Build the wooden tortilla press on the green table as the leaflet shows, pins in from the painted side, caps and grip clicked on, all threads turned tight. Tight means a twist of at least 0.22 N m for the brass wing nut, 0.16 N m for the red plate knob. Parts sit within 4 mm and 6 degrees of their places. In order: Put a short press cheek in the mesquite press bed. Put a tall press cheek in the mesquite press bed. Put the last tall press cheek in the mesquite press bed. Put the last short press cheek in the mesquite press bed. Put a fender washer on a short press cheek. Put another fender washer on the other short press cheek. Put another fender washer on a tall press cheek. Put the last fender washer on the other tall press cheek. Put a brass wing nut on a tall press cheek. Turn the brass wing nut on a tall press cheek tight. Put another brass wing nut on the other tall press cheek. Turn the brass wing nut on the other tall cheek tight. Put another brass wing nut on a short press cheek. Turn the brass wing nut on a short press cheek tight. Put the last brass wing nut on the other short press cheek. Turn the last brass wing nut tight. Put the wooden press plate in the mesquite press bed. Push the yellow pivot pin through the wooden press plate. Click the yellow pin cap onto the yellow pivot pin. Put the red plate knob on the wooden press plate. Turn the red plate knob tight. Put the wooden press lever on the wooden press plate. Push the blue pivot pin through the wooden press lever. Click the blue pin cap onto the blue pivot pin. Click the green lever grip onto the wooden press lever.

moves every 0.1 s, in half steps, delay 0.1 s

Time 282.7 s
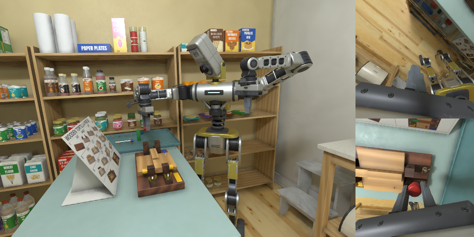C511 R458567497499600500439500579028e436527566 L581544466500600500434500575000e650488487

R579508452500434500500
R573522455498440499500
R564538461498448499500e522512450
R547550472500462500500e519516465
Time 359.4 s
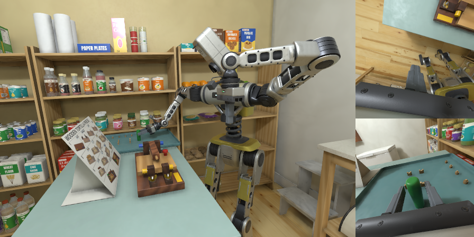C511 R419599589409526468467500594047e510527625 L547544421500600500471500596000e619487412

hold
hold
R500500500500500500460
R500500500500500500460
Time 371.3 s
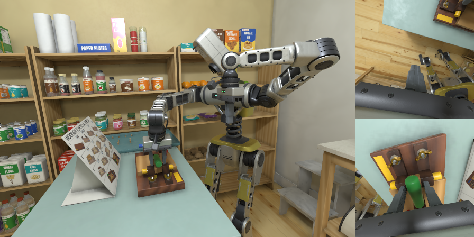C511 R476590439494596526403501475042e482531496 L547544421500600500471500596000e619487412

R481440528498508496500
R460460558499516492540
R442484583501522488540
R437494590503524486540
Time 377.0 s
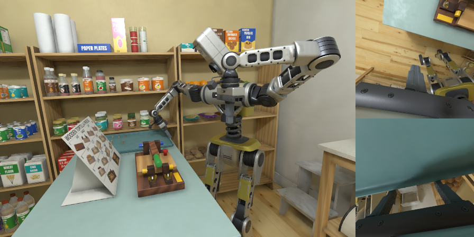C511 R478609602548587513473500596090e500516621 L547544421500600500471500596000e619487412

R473502493
hold
hold
R500500500
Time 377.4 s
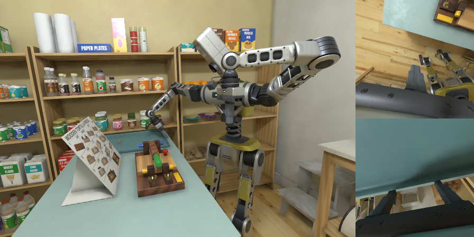C511 R472609601548586514473500596090e497518620 L547544421500600500471500596000e619487412

R508488503
R516470504
R516436506
R508408503
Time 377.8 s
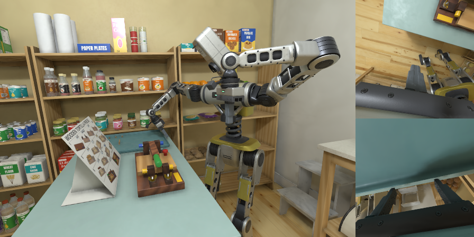C511 R474606601548587514473500596090e500517621 L547544421500600500471500596000e619487412

R504394500e549482515
R504394500e539474508
R504412502e526464501
R504438500e513462495
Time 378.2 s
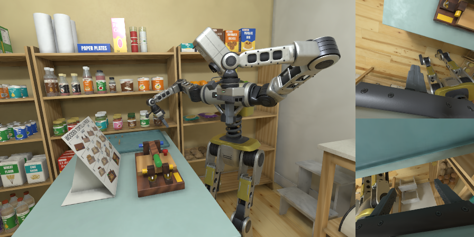C511 R475585602547587513473500596090e509511624 L547544421500600500471500596000e619487412

R502468500e506476497
R500488500
hold
hold
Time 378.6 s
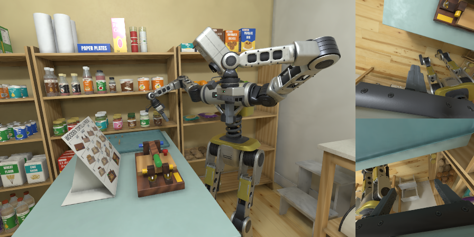C511 R475576602548587514473500596090e511506623 L547544421500600500471500596000e619487412

L500500500500500500540
L500500500500500500540
L500500500500500500540
L500500500500500500540
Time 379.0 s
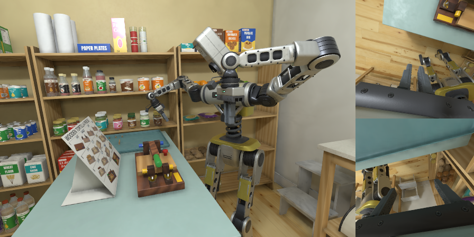C511 R475576602548587514473500596090e511506623 L547544421500600500471500596031e619487412

L500500500500500500540
L500500500500500500518
hold
hold
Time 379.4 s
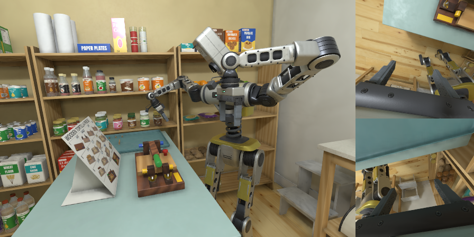C511 R475577602548587514473500596090e511506623 L547544421500600500471500596088e619487412

hold
hold
hold
hold
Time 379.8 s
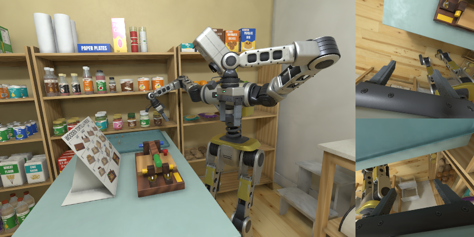C511 R475577602548587514473500596090e511506623 L547544421500600500471500596088e619487412

hold
hold
hold
hold
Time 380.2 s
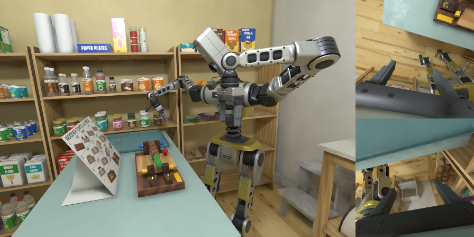C511 R475577602548587514473500596090e511506623 L547544421500600500471500596088e619487412

done
